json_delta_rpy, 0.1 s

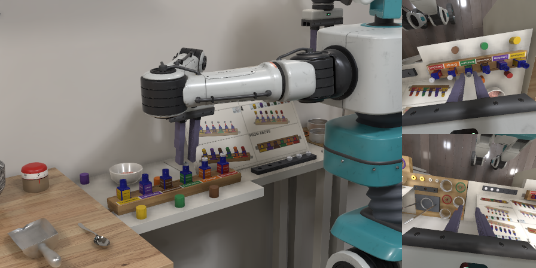R 450 -190 262, 0 0 -100, 0 100 0, 38. L 389 341 81, 14 0 -99, -1 100 0, 26. Base. Camera -768 1040 554, 80 -52 -29, -55 -84 -2

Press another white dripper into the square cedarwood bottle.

{"left": {"position": {"x": -0.3, "y": -8.9, "z": 11.4}}}
